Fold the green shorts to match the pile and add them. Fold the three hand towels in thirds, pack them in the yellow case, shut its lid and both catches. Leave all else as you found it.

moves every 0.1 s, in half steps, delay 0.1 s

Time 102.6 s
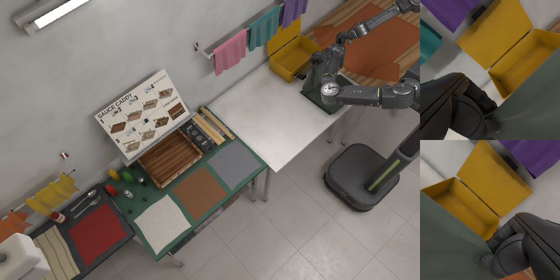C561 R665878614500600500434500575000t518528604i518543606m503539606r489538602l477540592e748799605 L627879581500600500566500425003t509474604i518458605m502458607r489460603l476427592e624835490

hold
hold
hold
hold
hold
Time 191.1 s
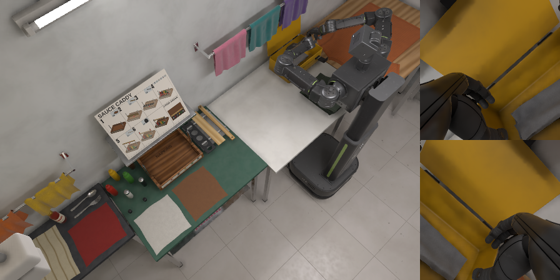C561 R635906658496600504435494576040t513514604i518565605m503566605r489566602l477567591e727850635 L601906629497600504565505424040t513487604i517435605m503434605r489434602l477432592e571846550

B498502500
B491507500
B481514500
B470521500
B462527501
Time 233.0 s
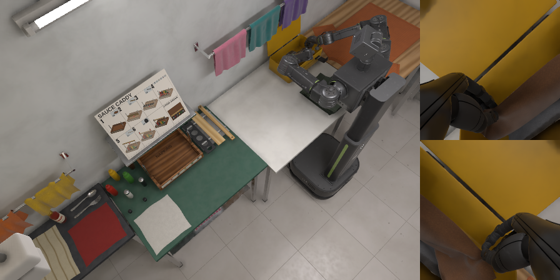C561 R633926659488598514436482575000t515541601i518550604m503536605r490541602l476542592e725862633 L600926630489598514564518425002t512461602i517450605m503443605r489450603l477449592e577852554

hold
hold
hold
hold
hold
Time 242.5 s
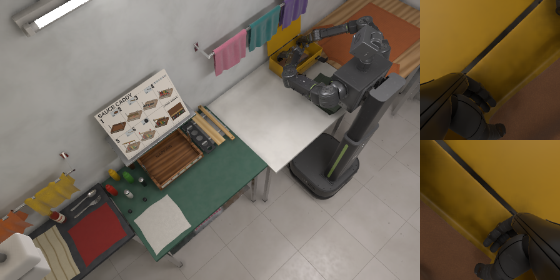C561 R622937672498600503435496576026t513520604i518558605m503559605r489560602l477561591e706864636 L590937643498600503565504424026t513480605i517442605m503441606r489441603l477439592e585877552

R501488496
hold
hold
hold
R506480490 L506480490
R514462482502500501500 L513462484502500501500
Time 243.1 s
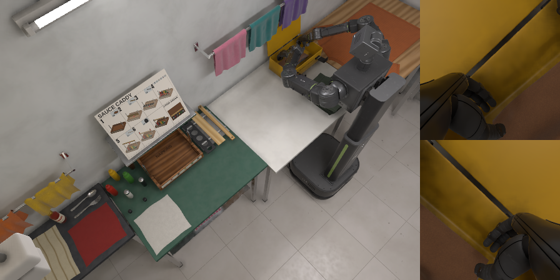C561 R622934672498600503435497576026t513520604i518558605m503559605r489560602l477561591e707862636 L590935643498600503565503424026t513480605i517442605m503441606r489441603l477439592e583876552

R518448475 L515448478
R519444473e532472502 L516444476501500503500e475476492
R519442473502500501500e530470501 L518444475e478474496
R519444473 L518444475e479474494
R523442470 L522442472500500500500e477462497
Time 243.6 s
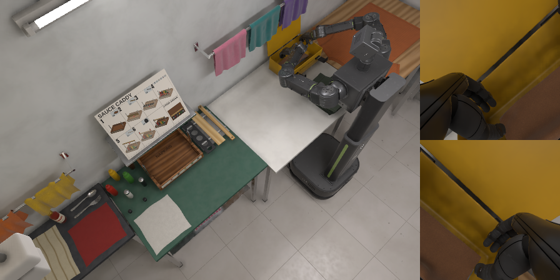C561 R626924668497600504435495576026t513520604i518558605m503559605r489560602l477561591e713858636 L593925639497600504565505424026t513480605i517442605m503441606r489441603l477439592e579872550

R524442467 L523442468e474442500
R527440464 L527440465e475428503
R527438464 L528440462e479418505
R529438464 L528438462e483414504
R527440465 L526442463e487414501
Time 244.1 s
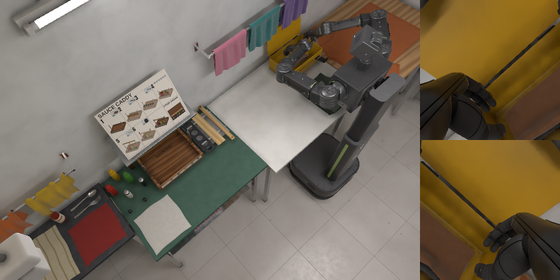C561 R632911661497600505435494576026t513520604i518558605m503559605r489560602l477561591e723851635 L599911632497600505565506424026t513480605i517442605m503441606r489441603l477439592e573857549

R519458473 L519458473e496436505
R510476485500500500500
hold
hold
L499498497
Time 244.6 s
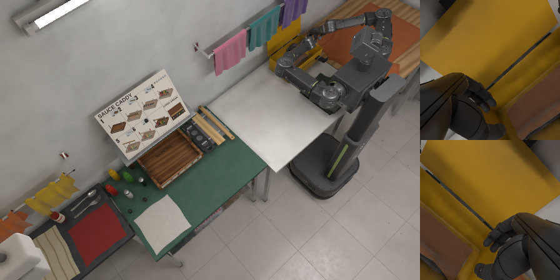C561 R634906658497600504435494576026t513520604i518558605m503559605r489560602l477561591e726850634 L601906629497600504565505424026t513480605i517442605m503441606r489441603l477439592e572849550

hold
B498502500
B491507500
B481514500
B471522501
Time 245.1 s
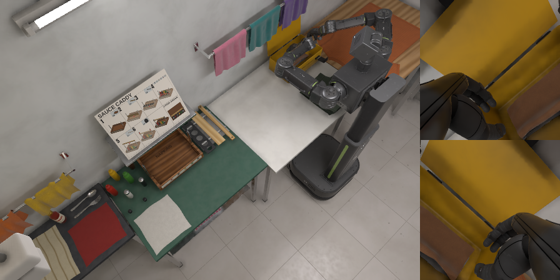C561 R635907654497600504435495576026t513520604i518558605m503559605r489560602l477561591e727850630 L601907626497600503565505424026t513480605i517442605m503441606r489441603l477439592e572849545

B463529501
B456534501
B450538501
B447540501
B447541500
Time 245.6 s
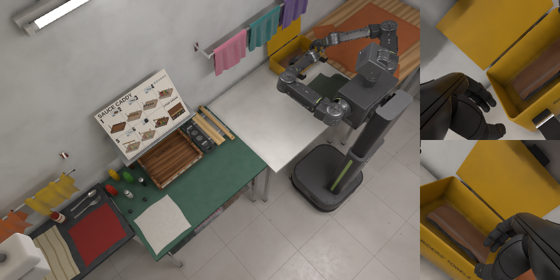C561 R636906623497600504435495576026t513520604i518558605m503559605r489560602l477561591e728850600 L602906595497600504565505424026t513480605i517442605m503441606r489441603l477439592e573849515

B448540500
B452537501
B457533501
B464528501
B472521500
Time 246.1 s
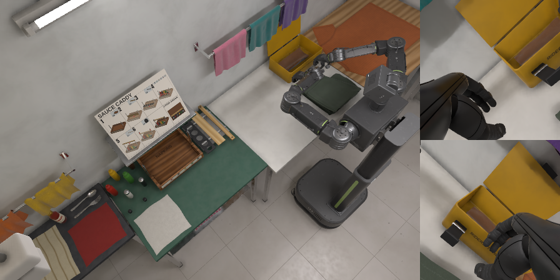C561 R637906593497600505435494575026t513520604i518558605m503559605r489560602l477561591e728850570 L603906564497600504565505425026t513480605i517442605m503441606r489441603l477439592e575849485

B483513500
B493506500
B499503500
B500505500
B500509500
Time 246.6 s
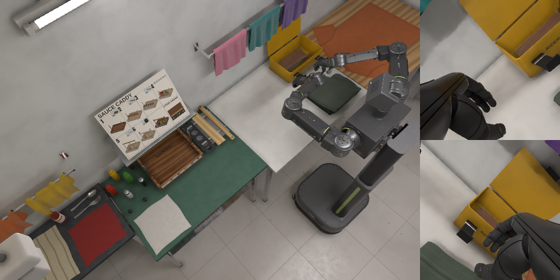C561 R637906588497600504435495575026t513520604i518558605m503559605r489560602l477561591e728850565 L603907559497600504565505424026t513480605i517442605m503441606r489441603l477439592e575849479

B499514500
B499518500
B499522500
B499526500
B499530500
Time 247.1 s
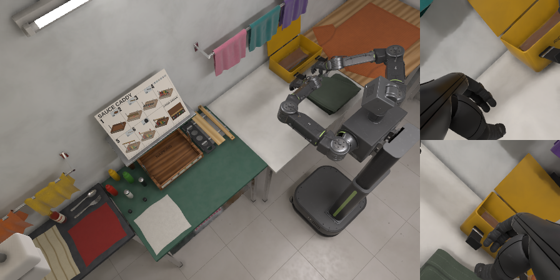C561 R629906580497600504435494575026t513520604i518558605m503559605r489560602l477561591e721850557 L596906552497600504565505424026t513480605i517442605m503441606r489441603l477439592e567849472

B499534500
B499537501
B498541501
B498544500
B498548500
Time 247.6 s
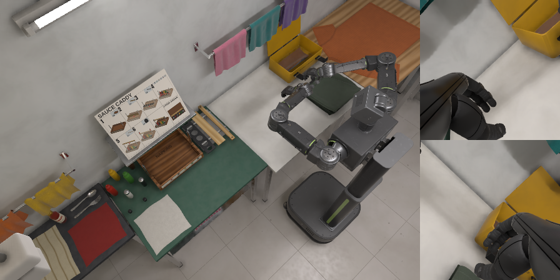C561 R616906568497600504434495575026t513520604i518558605m503559605r489560602l477561591e709850547 L583906540497600504566505425026t513480605i517442605m503441606r489441603l477439592e556849461

B498551500
B498554500
B498557500
B498560500
B497563500
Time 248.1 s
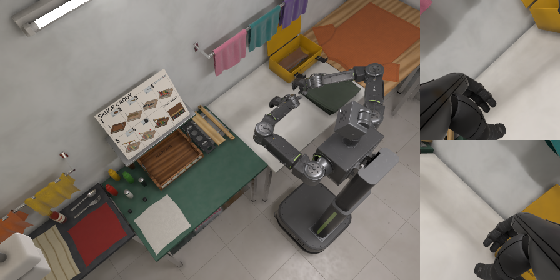C561 R593906547497600504435495575026t513520604i518558605m503559605r489560602l477561591e685850524 L560906518497600504565505425026t513480605i517442605m503441606r489441603l477439592e531849439

B497565500
B497567500
B497569500
B497572500
B497573500
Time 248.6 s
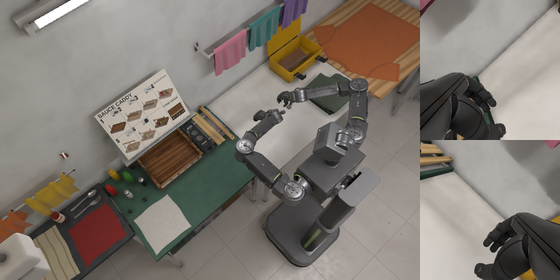C561 R567906523497600504435495575026t513520604i518558605m503559605r489560602l477561591e659850500 L534906494497600504565505425026t513480605i517442605m503441606r489441603l477439592e505849414

B497575500
B497576501
B497577501
B497577500
B497578500
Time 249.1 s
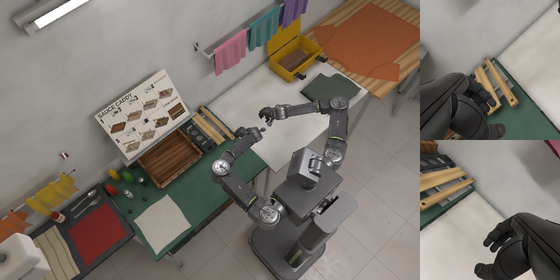C561 R540906498497600504434495575026t513520604i518558605m503559605r489560602l477561591e635850478 L507906470497600504566505425026t513480605i517442605m503441606r489441603l477439592e482849393

B497579500
B497579500
B497579500
B497579500
B497579500
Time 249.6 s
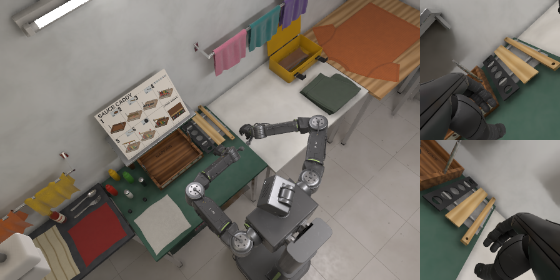C561 R510906470497600504434495575026t513520604i518558605m503559605r489560602l477561591e605850450 L477906441497600504566505425026t513480605i517442605m503441606r489441603l477439592e451849365

B497578500
B497577500
B497575500
B497574500
B497573501
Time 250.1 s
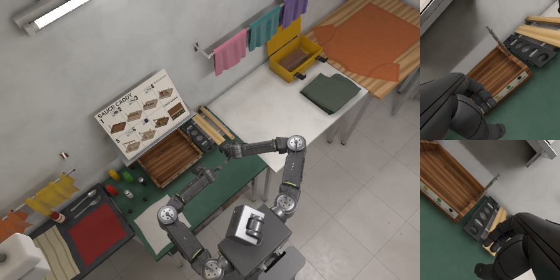C561 R480906443497600504434495575026t513520604i518558605m503559605r489560602l477561591e575850423 L447906414497600504566505425026t513480605i517442605m503441606r489441603l477439592e422849337

B497572501
B497569500
B497567500
B497565500
B498563500
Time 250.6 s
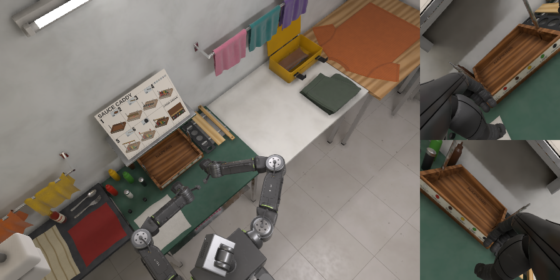C561 R451906415497600504434495575026t513520604i518558605m503559605r489560602l477561591e543850393 L418906387497600504566505425026t513480605i517442605m503441606r489441603l477439592e390849307

B498560500
B498557500
B498554500
B498551500
B498548500
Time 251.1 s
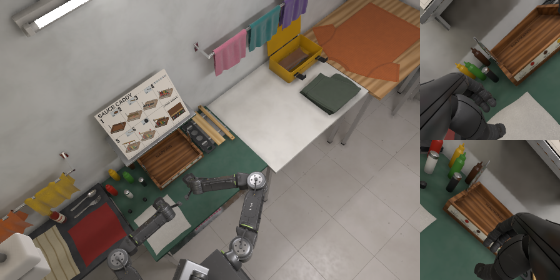C561 R429906395497600504434495575026t513520604i518558605m503559605r489560602l477561591e521850373 L396906366497600504566505425026t513480605i517442605m503441606r489441603l477439592e368849287

B498545500
B498541500
B498537500
B499533500
B499530500
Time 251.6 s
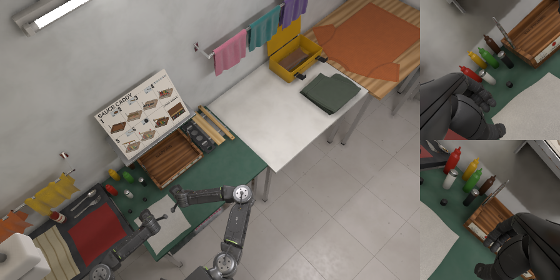C561 R414906381497600504434495575026t513520604i518558605m503559605r489560602l477561591e506850358 L381906352497600504566505425026t513480605i517442605m503441606r489441603l477439592e353849273

B499526500
B499522500
B499518500
B499514500
B500510500
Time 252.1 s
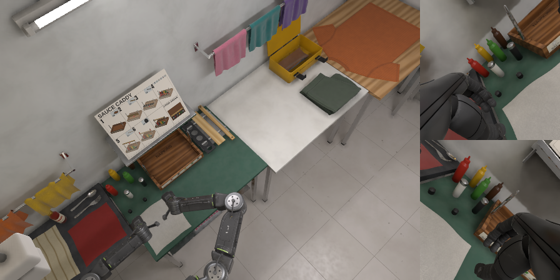C561 R406906374497600504434495575026t513520604i518558605m503559605r489560602l477561591e499850352 L373906345497600504566505425026t513480605i517442605m503441606r489441603l477439592e345849266

B500506500
hold
hold
hold
R496522505t500496500i500505500m500504500r500504500l500504500 L494522504t500504500i500495500m500496500r500496500l500496500e508496507
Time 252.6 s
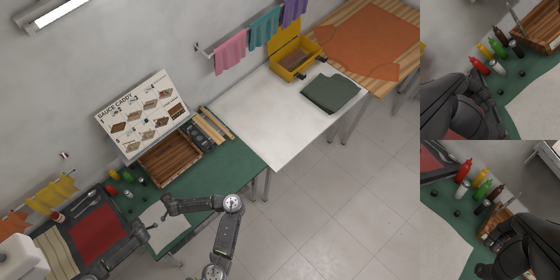C561 R405906372497600504434495575026t513520604i518558605m503559605r489560602l477561591e497850350 L372906344497600504566505425026t513480605i517442605m503441606r489441603l477439592e343849264

R489548511499500497500t500490500i500510500m500510500r500509500l500509500 L487546512499500497500t500510500i500490500m500491500r500490500l500490500
R485568516497500497500t500485500i500515500m500515500r500513500l500512501 L482566519497500497500t500515500i500485500m500486500r500488500l501488500e516522513
R486574518t500483500i500517500m500517500r500516500l500513499 L481572520t500517500i500483500m500483500r500485500l501488498e518536514
R486574520496502499500t500486500i500514500m500514500r500514500l500510497 L481574520496502499500t500514500i500487500m500486500r500486499l500491497e522538515
R486574518496502499500t500491500l500508497 L481574520l499493497e522554511
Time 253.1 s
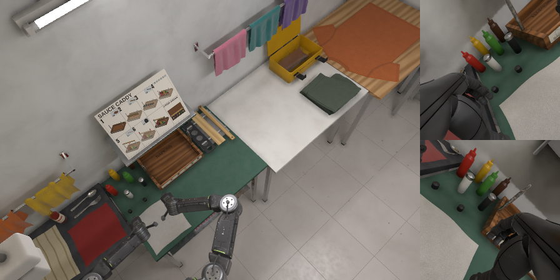C561 R403917376498600503434497575061t513503605i518577606m503576605r489576602l477576591e493854351 L369917347498600502566503425061t513497605i518423606m503424606r489425603l477424591e346852266

R486574518496502499500 L481572520497502497500i500497500l499494498
R487572516497502497500 L482572519l499495498
R489564513 L486564514
R493556508 L491558507l500498499
R497550503 L495552502
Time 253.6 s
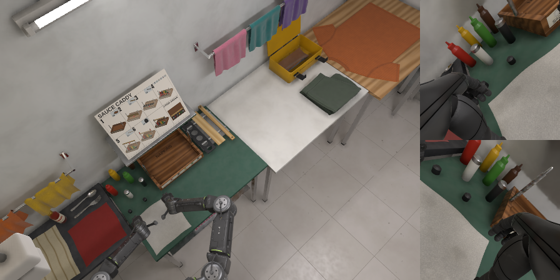C561 R400932380500600500435500576073t512497605i518582606m503582605r489582602l476582589e486860351 L366932351500600500565500424072t513503605i518418605m503418606r489418602l477419589e350862268

R497548501 L497550501
R497548501 L497548501
R497548503 L497546501
R496542500 L496542500
R499536497e484516498 L496536499e518536498
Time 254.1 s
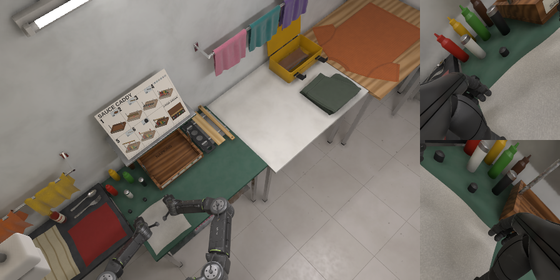C561 R399944381500600500435500576073t512497605i518582606m503582605r489582602l476582589e482866350 L365943353500600500565500424072t513503605i518418606m503418606r489418602l477419589e355870268

R499532497e486512499 L499532497e517538496
R501528496 L501528496e517536496
R501520498 L501520496
hold
hold
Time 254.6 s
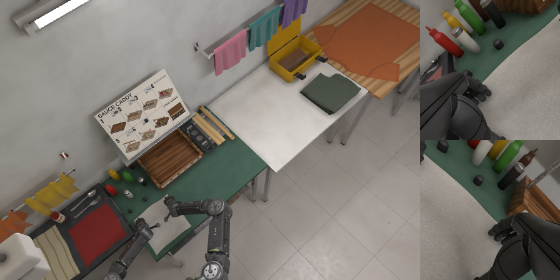C561 R399949381500600500435500576073t512497605i518582606m503582605r489582602l476582589e480868350 L365949353500600500565500424072t513503605i518418605m503418606r489418602l477419589e357876268

L499502497
Lm501500500
hold
Rt500505500i500495500m500494500r500494500l500495502 Lt500495500i500505500m500505500r500507500l500505502
Rt500511500i500489500m500489500r500489500l500490503 Lt500490500i500511500m500510500r500512500l500511502
Rt500511500i500489500m500488500r500488500l500490502 Lt500489500i500511500m500512500r500513500l500512502
Rt500511500i500489500m500488501r500488500l500490501 Lt500490500i500511500m500512500r500513500l500512500
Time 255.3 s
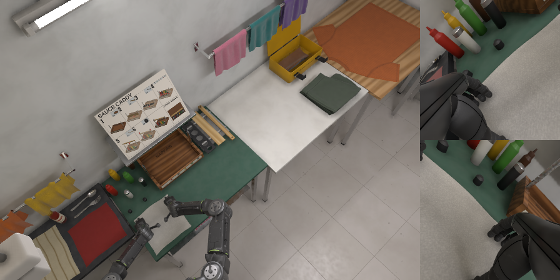C561 R399949381500600500435500576060t513503605i518575606m503577605r489574602l477575591e480868350 L365949353500600501565501424061t513497605i518426606m503422605r489427602l477428592e357876268

Rt500511500i500489500m500488500r500488500l500489500 Lt500489500i500511500m500512500r500512500l500509500
Rt500511500i500489500m500488500r500495500l500494500 Lt500490500i500511500m500512500r500505500l500504500
R500502496t500509500i500495500m500489500r500495500l500495500 Lt500490500i500506500m500511500r500504500l500503500
Rt500503500i500494500l500497500 Lt500491500i500505500m500505500
Rt500504500 Lt500496500m500503500
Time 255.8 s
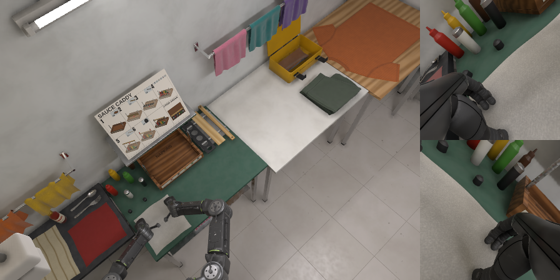C561 R399949381500600500435500576036t512514605i518564606m503560605r489561602l476563592e480868350 L365949353500600500565500424035t512486605i518438606m503440605r489440602l477438592e357876268

Rt501505500 Lt500494499
Rt501505499i500495499m500498499 Lt501494499i500504499m500502500
Rt501511498i500492498m500497499 Lt501488498i500507498m500503499
Rt501516497i499489498m500496499 Lt501487497i500509498m500503499
Rt501512497i499491498 Lt501491498i500506499
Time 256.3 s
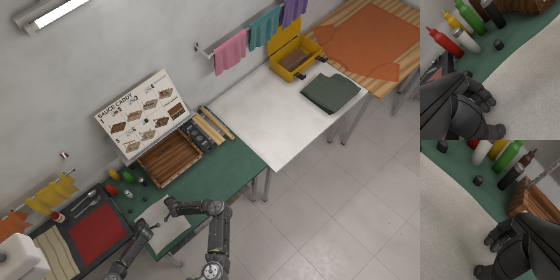C561 R399949381500600500435500576023t513522604i518559605m503557605r489560602l476561592e480868350 L365949353500600500565500424023t513478604i518443605m503443605r489441602l477439592e357876268

Rt500505499i500497500m500499500 Lt500504501i500496501m500498501
Rt499490502i500505501m500503501 Li500493501m500497501
Ri501508501m500504501 Li500492501m500496501
Rm500504501 Lt499506501i500494501
Rt500495501i500506501m500504501 Lm500497501
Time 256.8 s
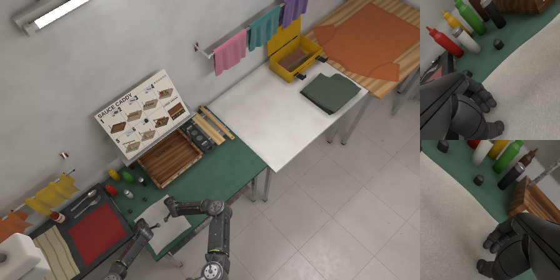C561 R399949381500600500435500576022t513523604i518558605m503558605r489560602l476561592e480868350 L365949353500600500565500424023t513477604i518441605m503442605r489441602l477439592e357876268

R499498497t500495501i500504501 L499498497t499505501
Lt499505501
Rt500496501
Lt500503500i500501500m500499500
R501500498 Li500502500
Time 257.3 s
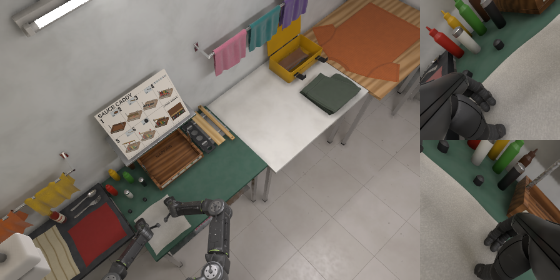C561 R399949381500600500435500576028t513519605i518561606m503560605r489560602l476561592e480868350 L365949353500600500565500424029t512481605i518439606m503440606r489441602l477439592e357876268

Rt500499500i500501500r500499500l500499500 Lt500501500m500501500
Rt500506500i500494500m500495500r500495500l500495500 L501502498t500495500i500507500m500505500r500504500l500505500
R501502498m500494500 Lt500494500m500506500
R501504498t500507500i500493500r500495500l500495500 L501504496t500494500i500508500m500506500r500504500l500505500e505512498
Rt500508499i500493499m500494499r500495500l500495500 L501504496t500495500i500509499m500506500r500504500l500505500
Rt500509499i500493500m500494500r500495500l500495500 Lt500495500i500510499m500506500r500504500l500505500
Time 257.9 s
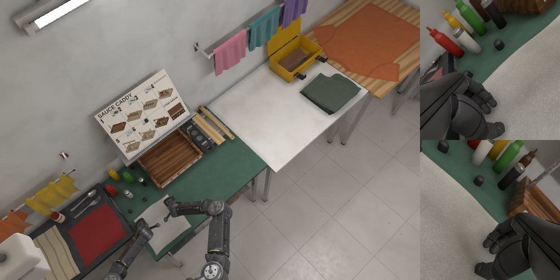C561 R399949380500600500435500576022t512521605i518556606m503555606r489555602l476556592e480868350 L365949353500600501565501424021t512477605i518442606m503445606r489445602l477444592e357876268

Rt500509499i500494500m500495500r500495500l501495500 Lt500495500i500511499m500506500r500504500l500505500
Rt500510499i500495500m500495500r500495500l501495500 Lt500494500i500510499m500506500r500505500l500505500
Rt500511499i500494500m500494500r500495500l500495500 Lt500494500i500511499m500506500r500505500l500505500
Rt500512499i500494500m500495500r500494500l500495500 Lt500494499i500511498m500506499r500505500l500505500
Rt500514498m500495499l500496500 Lt500494500i499509498r500505500l500504500
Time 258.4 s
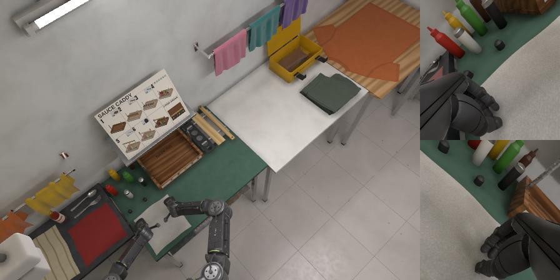C561 R399948380500600500435501576010t512523606i518546606m503546606r489546602l477547592e479868350 L364949353500600501565501424003t513468605i518450607m503456606r489452602l477453592e357877267

Rt501514497i500496499m500498499l500497500 Lt500497499i499508498m500501499r500505500
Rt501519495i499494498m500497499 Lt501493497i499508497m500502499
Rt502521494i499493498m500497499 Lt501490496i499508497m500503499
Rt502519494m500497499 Lt502488496i499508497m500504499
Rt502514495
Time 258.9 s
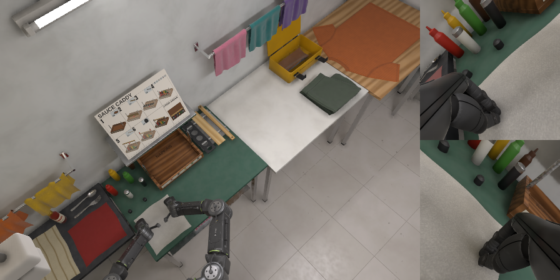C561 R399949380500600500435500576000t512533605i517540605m503541604r489543602l477544592e479868350 L365949353500600500565500424000t512464604i518458605m503459605r489458602l476456592e357877267

Lt502489496
Lt502491497i499506498m501502499
hold
Rt502513495
Ri500495498 Lm500502499
Rt501512495
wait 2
Ri499496498
R498498499t501507497i500500499m500502501r500503501l499503501 L497498497t501496498i500502499m500498500r500496501l499497501
R497494501t500490500i501514502m500513502r500512502l498514503 L497494497t501511501i501487502m499488501r500488502l498487502
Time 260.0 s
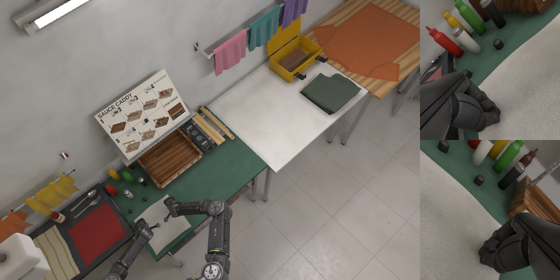C561 R399949380500600500435500576000t512535604i518541605m503541604r489543602l477544592e479868350 L365949353500600500565500424000t512464604i517457606m504459605r489458602l476456592e357877267

R497492501t500473501i501528502m500528502r499527501l499524501 L497492497t500527501i501474501m500472502r500474501l499475501
R499490497t500468501i500530501m499529501r500528499l501525499 L499490497t501530500i501472500m500471500r500473499l501475499
Rt500477500i499525498m500519499r501519498l501515498 Li500477498
Rt500490499i498511498m500509499l502509498 Lt500510499i500487497m500491498r501491499l502492498
R501498498i499503499m501504499l501505498 Li500495499l501496499
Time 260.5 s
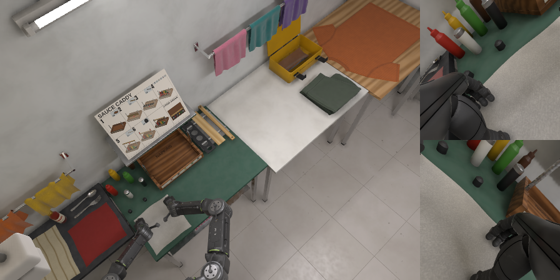C561 R399948381500600500435500576057t512504605i518576605m503572606r489574602l476573592e480868350 L364948353500600500565500424054t513494604i518427606m503427605r489427602l476426592e356876267

hold
Rt501500500i500498500 Lm500499500
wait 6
L500500496
R500502496 L501502496
R500504496 L501504496e507512498
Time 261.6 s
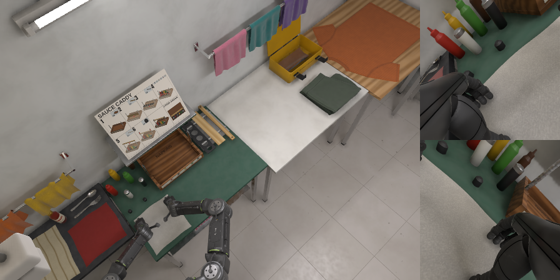C561 R399948381500600500435500576058t513504604i518574605m504574605r490574602l477574592e480868350 L364948353500600500565500424057t512495604i518425605m503426605r490426602l477424591e356876267

R499504497 L501504496e508516497
R501504498 L499504497e508518497
R501504498 L499504497
R501504498 L499506497
R501506498
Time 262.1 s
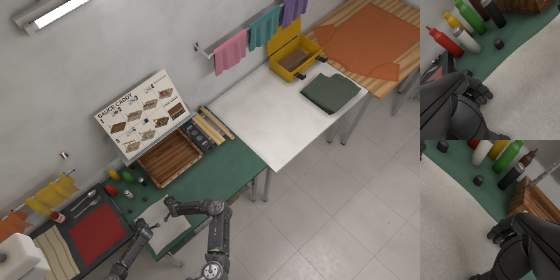C561 R399949381500600500435500576058t513504604i518574605m504575605r490574602l477574592e480869350 L364949353500600500565500424057t512495604i518425605m503425605r490426602l477424591e357879266

L501506498e508510497
R501508498 Le508512497
hold
Rt500501500m499500501 Li499501500m500501501
hold
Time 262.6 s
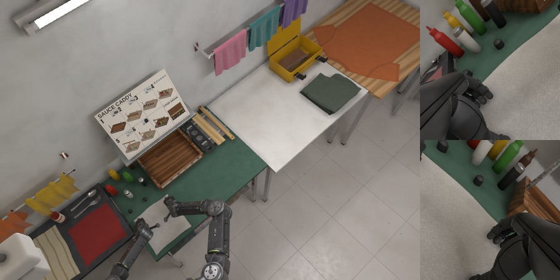C561 R399949381500600501435500576058t513504604i518574605m504574605r490574602l477574592e479869350 L364949353500600501565501424057t512496604i517426605m503426605r490426602l477424591e358880266

hold
Rt500506500i500494500m500494500r500495500l500497500 Lt500494500i500505500m500506500r500505500l500506500
Rt500512500i500488500m500489500r500489500l500491500 Lt500488500i501511500m500511500r500510500l500511500
Rt500513500i500488500m500488500r500488500l499492499 Lt500487500i501512500m500512500r500511500l500511500
R501508496t500513500i500488500m500488500r500490500l499495498 Lt500488500i500510500m500512500r500510500l500504500
Rt500512500i500495500m500495500l499501499 L500508496t501489500i500505500m500505500l500504500
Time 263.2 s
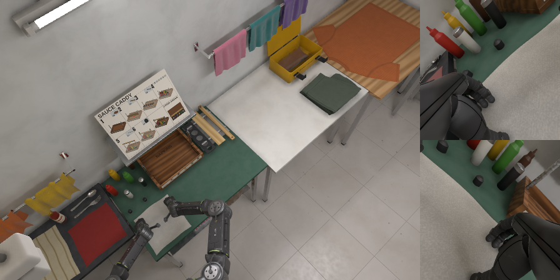C561 R399949381500600500435500576044t513509605i518568606m504563605r490562602l477564592e479869350 L365949353500600501565501424041t512490605i518435606m503437605r490437603l477436592e358880266

Rt500511500m500496500l500497500 L499508497i500506500m500505500l500503500
Rt500506500i500494500 Lt501495499i500505499m500501500
Lt501482497i499512498m500505499
Rt500506499 Lt503471492i499518496m500508498
Ri500494499 Lt503471491i499519496m500509498
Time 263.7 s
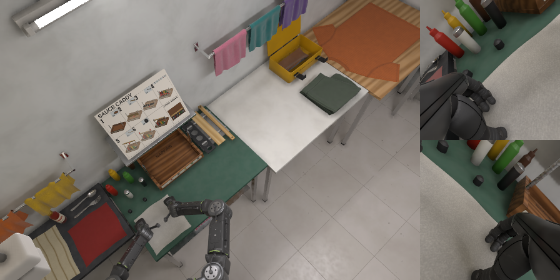C561 R399949381500600500435500576039t512511605i518566606m504559605r490559602l477561592e479869350 L364949353500600501565501424018t513473602i517442605m503443604r490441603l477439592e358880266

Rt500507499i500494499 Lt502483494m500505499
Rt500506500i500494500 Lt498517506i500492502m500494502
Ri500495500 Li501487503m500492502
Lt498518505i501485503m500491502
Rt500506499i500494499 Lt499511502i501487502m500493502
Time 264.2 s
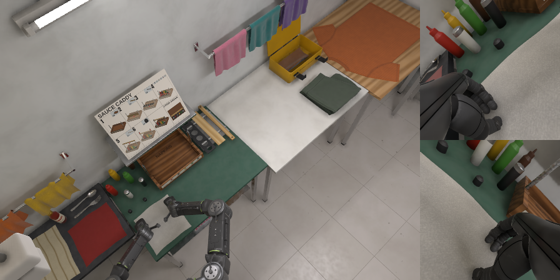C561 R399949381500600500435500576036t512514605i518566606m504559605r490559602l477561592e479869350 L365949352500600501565501424017t513473603i518444605m503442605r490441603l477439592e358880266

R498500499500500500500 L498500499t499510502i501489502
Rt500506500 Lt499509501
Ri500495500 L498502499t499508501
Rt501504500i499500500m500499500 Li500495500
Rt501506499i500499500m500498500 Lt500503500m501499500
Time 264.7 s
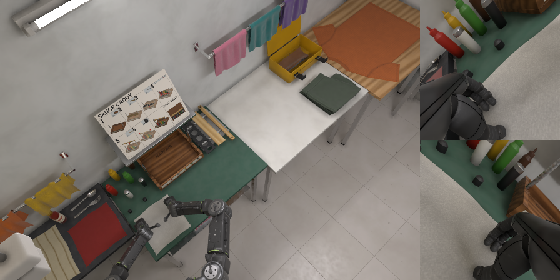C561 R399949381500600500436500576031t512517605i518560605m504559605r490559602l477561592e479869350 L364949353500600501565501424032t512483605i518438606m503439606r490441603l477439592e357880266

Rt501509499i500498500 Li500497500m501500500
R499502497t501517496i500492499m500496499 L501504498t500501500
R499504497t500501500i500499500m500501500 L501506496t501500500i499500500m500501500
R499504497500498500500t500495501 L501508496t501499500i499501500e507512498
Ri500503501 Lt501498500i499502500m499502500
